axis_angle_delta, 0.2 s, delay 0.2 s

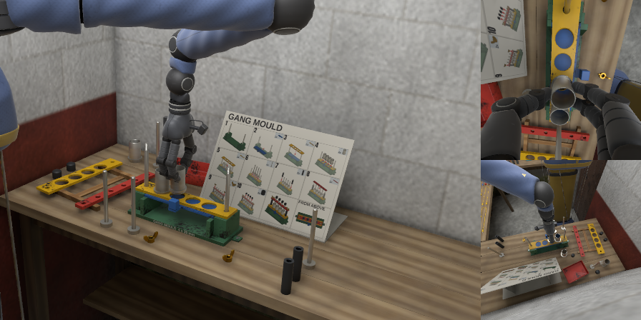R 635 -214 155, 0 0 -100, -99 -12 0, 31, tips 0 -26 176, 15 28 178, -15 27 177. Base. Camera -565 -1238 860, 76 52 -39, 58 -81 6

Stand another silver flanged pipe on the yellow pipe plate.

position: 0.1 0.2 -0.5; rotation: 0.30 0.95 0.06 0.5; gripper: 1.6; thumb: 0.0 2.4 -0.9; index: 0.0 -2.1 -0.7; middle: 0.0 -1.8 -0.6
